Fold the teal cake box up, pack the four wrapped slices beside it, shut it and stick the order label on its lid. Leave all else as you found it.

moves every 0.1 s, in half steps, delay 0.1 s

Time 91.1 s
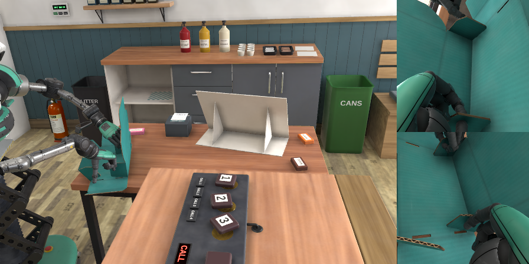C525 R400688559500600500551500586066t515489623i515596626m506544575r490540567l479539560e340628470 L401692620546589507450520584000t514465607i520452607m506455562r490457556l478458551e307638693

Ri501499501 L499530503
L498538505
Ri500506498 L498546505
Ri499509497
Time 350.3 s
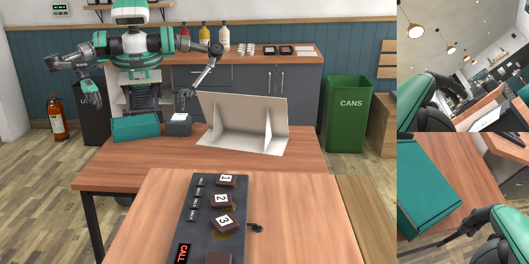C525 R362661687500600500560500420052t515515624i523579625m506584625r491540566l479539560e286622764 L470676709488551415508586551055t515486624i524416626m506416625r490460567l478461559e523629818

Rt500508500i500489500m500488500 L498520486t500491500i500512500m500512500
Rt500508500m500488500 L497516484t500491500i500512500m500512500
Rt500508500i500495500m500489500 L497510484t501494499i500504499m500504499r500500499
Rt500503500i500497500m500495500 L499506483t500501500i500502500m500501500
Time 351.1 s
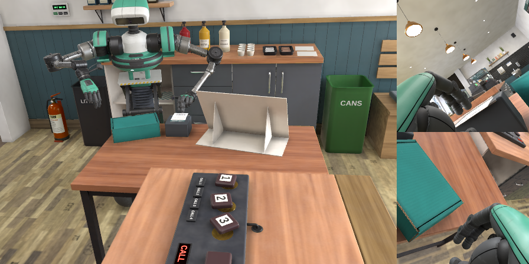C525 R362661687500600500560500420017t515531624i523562625m506563625r490540566l479539559e285621764 L469682703488551415508586551022t515472624i523435625m506434625r490460566l478461559e521635814

Rt501511497i499495499m500494498r500500497l500500498 L499500487t499504501i501498501m500498501r500500501l500500501
Rt500499500i500501500m500501500r501500500l501500500 L499500487
Rt500496501r500500501 L497500488
Rr500500502 L497498488i500499500
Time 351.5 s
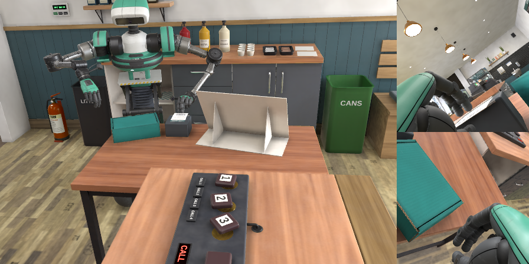C525 R362661687500600500560500420004t516539622i523558624m506558624r490540564l479539558e285621764 L469682700488551415508586551020t515470624i524436625m506435625r490460566l479461560e520637812

L499498487
hold
L499500498
hold
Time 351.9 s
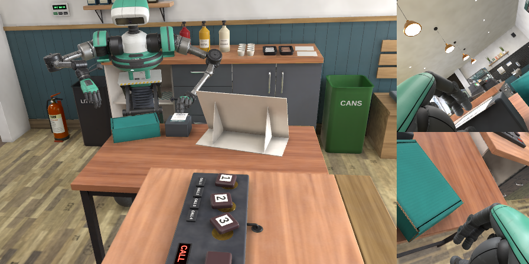C525 R362661687500600500560500420016t515532624i523562625m506563625r490540566l479539559e285621764 L469682697488551415508586551022t515472624i524435625m506435625r490460566l479461560e519638811

hold
Lt500495500i500505500m500505500
hold
Li500505500m500506500
Lt500496500i500506500m500506500
Lt500497500i500505500m500506500
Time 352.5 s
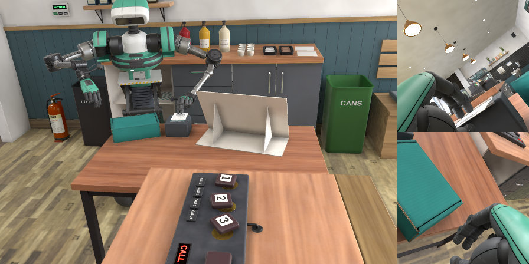C525 R362661687500600500560500420016t515532624i523562625m506563625r490540566l479539559e285621764 L469682697488551415508586551013t515467624i524440625m506439626r490460566l479461560e519638811

Lt500497500i500506500m500506500
Lt500496500i500506500m500506500
Lt500496500i500506499
Lt500496500i500501499m500500499
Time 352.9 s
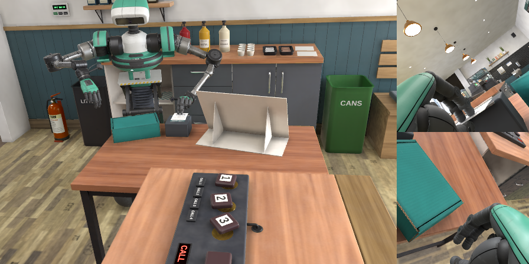C525 R362661687500600500560500420016t515532624i523562625m506563625r490540566l479539559e285621764 L469682697488551415508586550004t515464624i524445626m506446626r490460566l479461560e519638811

Lt500497499i499503499m500503498
Lt501492497i498506498m500506497r500500498l500500499
Lt501488495i497510497m499509496r500500497l500500497
Lt501486495m499510496l501500497
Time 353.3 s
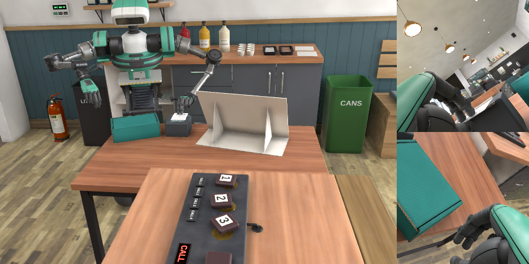C525 R362661687500600500560500420016t515532624i523562625m506563625r490540566l479539559e285621764 L469682697488551415508586550002t515463624i524446626m507446626r490460566l479461560e519638811

Lr500500497
L500504500r500500497l501499498
Ll501500498
Lr500500497l500500498
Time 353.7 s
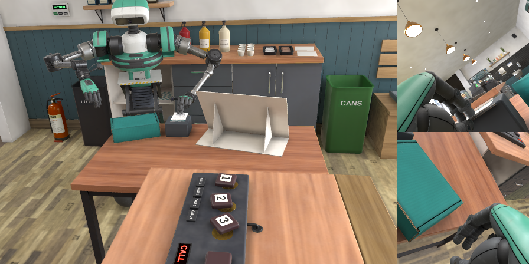C525 R362661687500600500560500420016t515532624i523562625m506563625r490540566l479539559e285621764 L469681697488550415508586550000t515461624i524447626m507447626r490460562l479461556e519638811

L499498498r500500497l500500498
L498482496
L499470494r500499497l500499498
L498464492
